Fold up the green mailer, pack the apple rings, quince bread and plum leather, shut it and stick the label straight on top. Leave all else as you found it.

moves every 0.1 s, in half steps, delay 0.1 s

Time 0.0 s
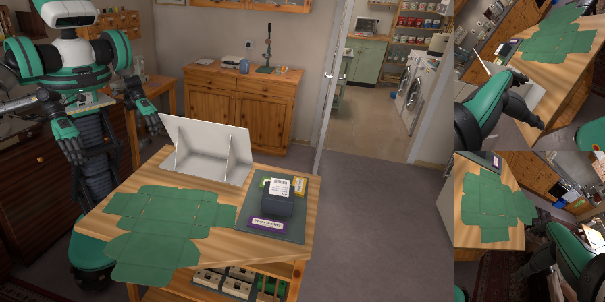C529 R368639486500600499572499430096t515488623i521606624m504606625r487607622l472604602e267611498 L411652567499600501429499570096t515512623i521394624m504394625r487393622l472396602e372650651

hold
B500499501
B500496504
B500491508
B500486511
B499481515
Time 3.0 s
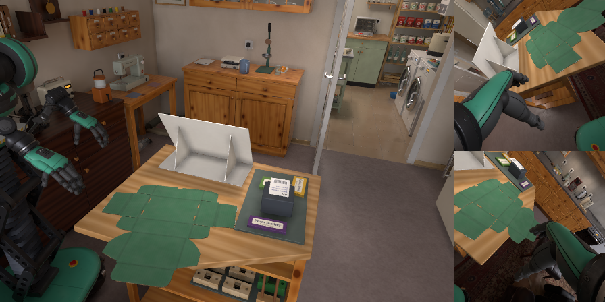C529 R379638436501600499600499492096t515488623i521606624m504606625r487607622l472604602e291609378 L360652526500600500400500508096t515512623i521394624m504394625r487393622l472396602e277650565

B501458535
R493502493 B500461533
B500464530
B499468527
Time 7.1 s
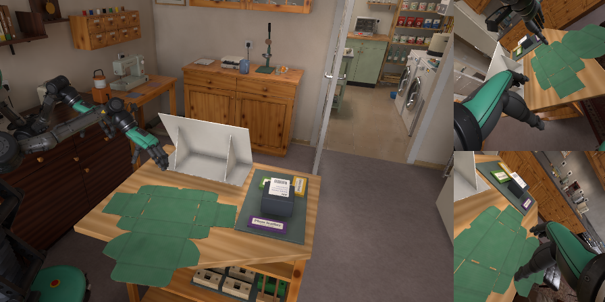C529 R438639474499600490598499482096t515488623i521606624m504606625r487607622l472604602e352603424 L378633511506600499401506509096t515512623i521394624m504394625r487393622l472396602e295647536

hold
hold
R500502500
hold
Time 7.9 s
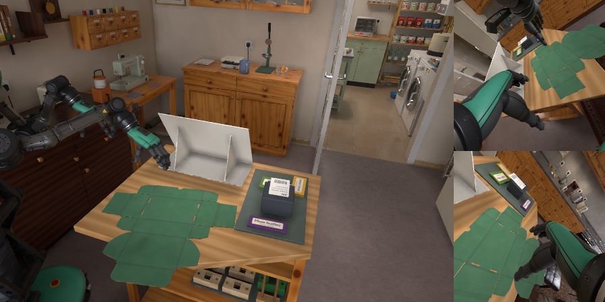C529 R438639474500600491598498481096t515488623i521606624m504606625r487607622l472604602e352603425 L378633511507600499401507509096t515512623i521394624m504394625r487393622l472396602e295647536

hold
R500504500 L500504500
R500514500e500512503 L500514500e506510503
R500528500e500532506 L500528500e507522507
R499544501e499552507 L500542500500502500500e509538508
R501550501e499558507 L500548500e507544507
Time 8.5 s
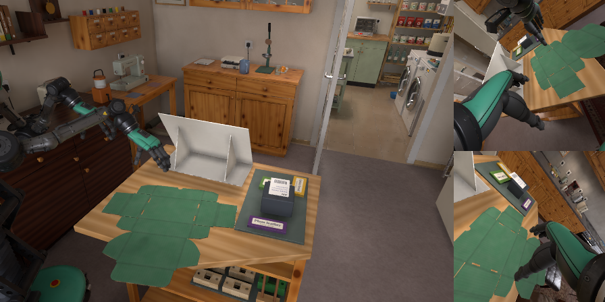C529 R438642474500600491598498481096t515488623i521606624m504606625r487607622l472604602e352606425 L378636511507600499401507509096t515512623i521394624m504394625r487393622l472396602e295649537

R501560501e499562507 L500558500500500500500e502546507
R500554500e500558506 L500554500e503546506
R500546500500500500500e503554503 L500548500e509544505
R500542500e504554501 L500544500e513544504
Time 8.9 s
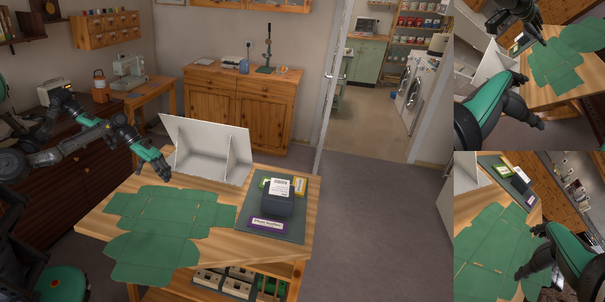C529 R439653474500600491598498481096t515488623i521606624m504606625r487607622l472604602e351619426 L378647511507600499401507509096t515512623i521394624m504394625r487393622l472396602e294659538

R500546500e504556501 L500546500e513546504
R500548500e504556501 L500546500e513546504
R500546500e506556503 L500546500e513544504
R500546500e504556504 L500546500e513544504
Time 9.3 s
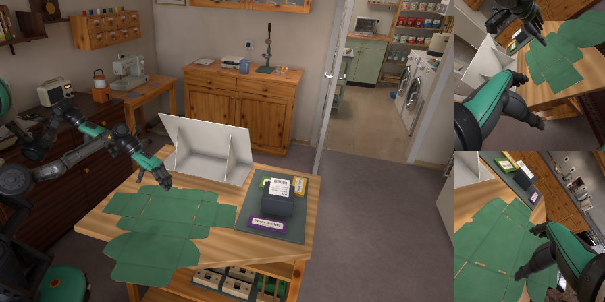C529 R439662474500600491598499481096t515488623i521606624m504606625r487607622l472604602e352631427 L378656511507600499401507509096t515512623i521394624m504394625r487393622l472396602e295669539

R499546501e504556504 L500548500e511544502
R499546501e506556503 L500546500e511544502
R500544500e506556503 L499544501e513544504
R500544500e504558504 L497544500e514544505
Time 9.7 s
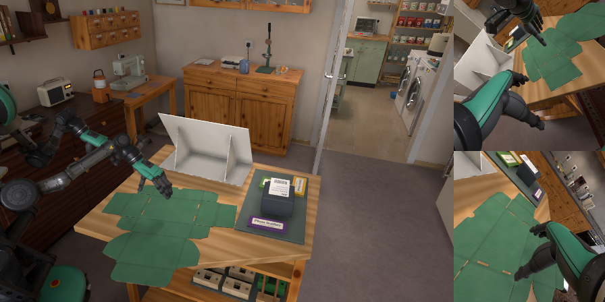C529 R439671474500600491598498481096t515488623i521606624m504606625r487607622l472604602e352644427 L378665511507600499401507509096t515512623i521394624m504394625r487393622l472396602e296678540

R500544500e506558505 L500544500e514544505
R499540499e504558507 L500540500e519544504
R500530500e507554507 L499532499e527542503
R500516500e505540510 L499520499e526530505
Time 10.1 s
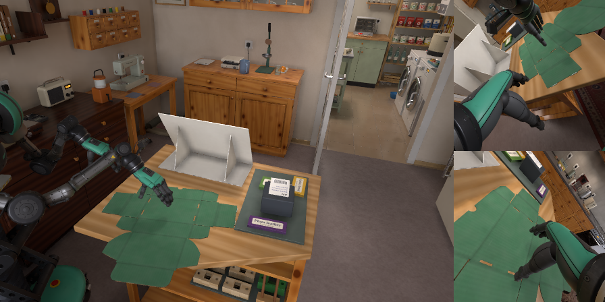C529 R438680474500600491598498481096t515488623i521606624m504606625r487607622l472604602e353659428 L378674511507600499401507509096t515512623i521394624m504394625r487393622l472396602e299690541

R500504500e502518510
hold
L497502500
hold
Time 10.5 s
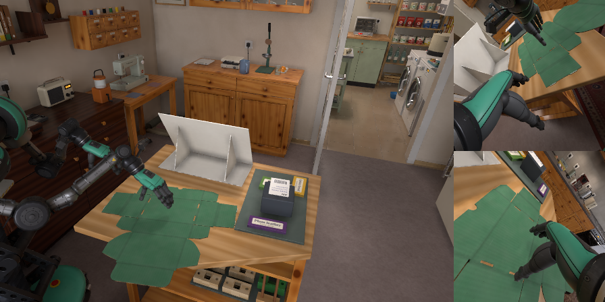C529 R439681474500600491598498481096t515488623i521606624m504606625r487607622l472604602e354662429 L378675511507600500401507509096t515512623i521394624m504394625r487393622l472396602e301692542

hold
hold
Li499500500m500510500r500504501
Li497500500m500534493r500524499l501512505
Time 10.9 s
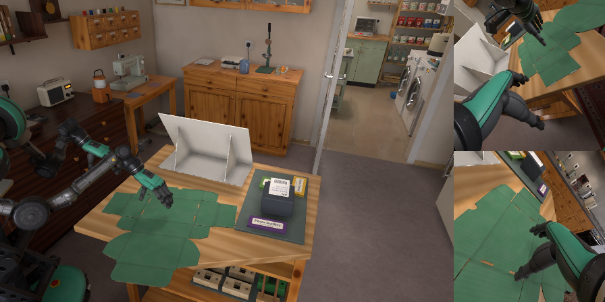C529 R439681474500600491598498481096t515488623i521606624m504606625r487607622l472604602e354662429 L378675511507600499401507509096t515512623i521394624m504394625r487393622l472396602e301692542

Li495500500m501554471r501557481l504543504
Li495500500m502548457r502559455l507562480
Lm501525463r503536450l505549456
Lr501510466l502520458
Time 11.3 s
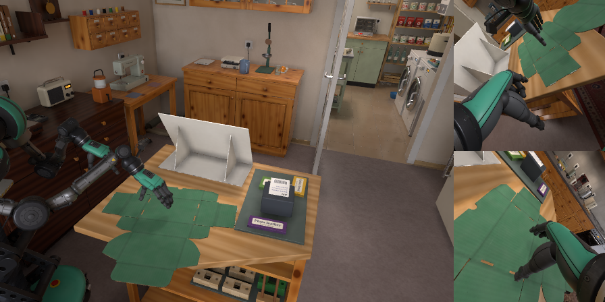C529 R438681474500600491598498481096t515488623i521606624m504606625r487607622l472604602e354662429 L378675511507600499401507509075t515512623i516395624m505449597r489450601l476441604e301692542

Lm501502493l500501477
Lm501501495r500500495l500499493
Ll500499497
R500516500 Lm500500497l501500498
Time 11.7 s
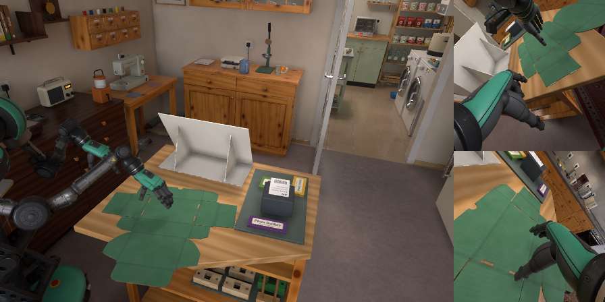C529 R438681474500600491598498481096t515488623i521606624m504606625r487607622l472604602e354662429 L378675511507600499401507509072t515512623i515395624m506457577r490460567l478461561e301692542

R500538500e502504486
R501552499e504504479
R501550499e505500477
R501540499e504500481
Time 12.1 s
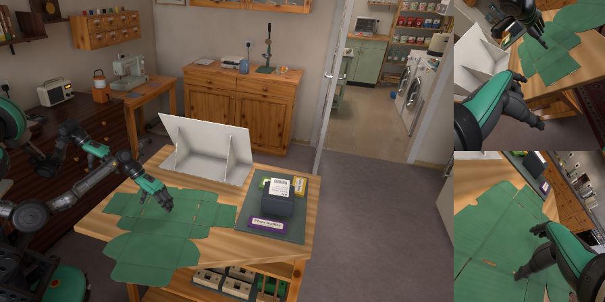C529 R439687474500600491598498481096t515488623i521606624m504606625r487607622l472604602e354663427 L378676511507600499401507509072t515512623i515395624m506457574r490460566l479461560e301692542

R500534500e502500486
R500524500e501500493
hold
hold
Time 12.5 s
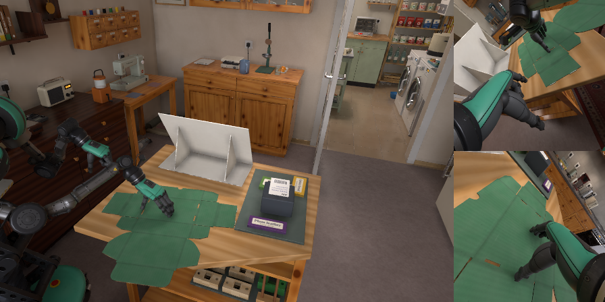C529 R439692474501600491598497481096t514487623i521606624m503607625r487607622l472604602e354663424 L377675511507600499401507509072t515512623i515395624m506457574r490460566l479461560e300692542

R500520500
Rm501500501
R499520499t502501500
Rm502500501
hold
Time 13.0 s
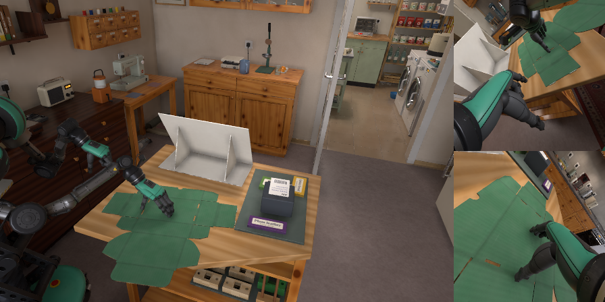C529 R439692474501600491598497481096t514487623i521606624m503607625r487607622l472604602e354663424 L377675511507600499401507509072t515512623i515395624m506457574r490460566l479461560e300692542

hold
Rt502502501
hold
Rt503502501m502499501
Rt503502501
Rt503503501m502499502
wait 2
Rm502499501
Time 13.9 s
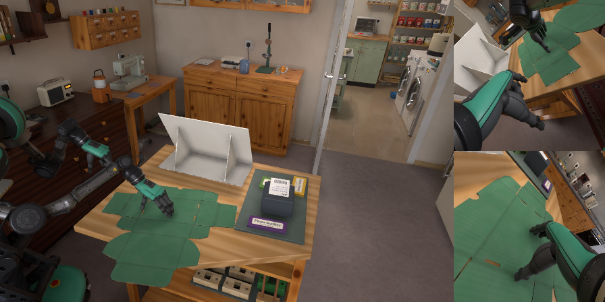C529 R439692474502600491598497481096t515487623i521606624m504607626r487607622l472604602e354663424 L377675511507600499401507509072t515512623i515395624m506457574r490460566l479461560e300692542

hold
Rt503503501
Rt503504501
hold
Rt503505501
Rm502499500
hold
Rt503504501
hold
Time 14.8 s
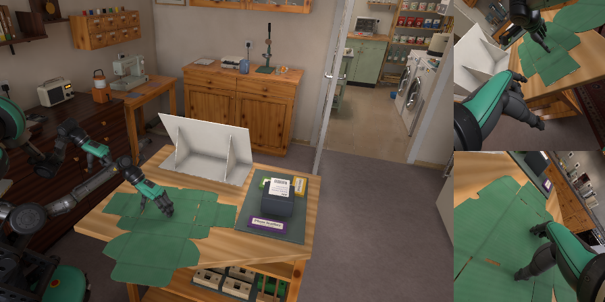C529 R439692474501600491598497480096t515488623i521606624m504607625r487607622l472604602e354663424 L377675510507600500401507509072t515512623i515395624m506457574r490460566l479461560e300692542

Rm503497501
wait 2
Rm502497501
R500520500500498503500 Lt500496501i500510502
R490520499500496503500 L503506500t500490501i500516501
R476520499500490503500m502496501 L503506497t500489501i500516496
R456522497499484501500 L501506496501498499500t500489500i500512490
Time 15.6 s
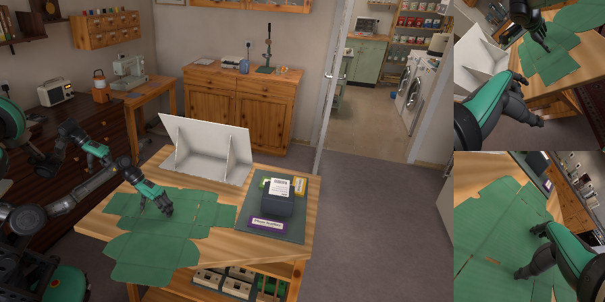C529 R437691474500600492599498483096t517493624i521606624m506607625r487607622l472604602e354664423 L378676510507600499401507509054t515503624i515411624m506457574r490460566l479461560e300692542

R440522493499480501500t500499499m500496501 L500506494500498497500t500490495i501511484
R430524490499476499500t498497499 L497508492500496497500t500488487i501509487
R435524491499472499500m499497501 L497510489500496497500t500488484i500503493
R445524492497464500500t497498500e481524438 L500512486500494497500t500493490i499499500
